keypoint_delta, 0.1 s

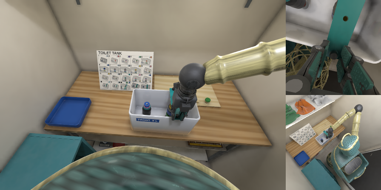R 164 481 297, 1 100 0, 100 -1 -8, 28. Base. Camera 702, 0 75 66, 100 0 0

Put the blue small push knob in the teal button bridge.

R500492503500500499500500499 B500500500
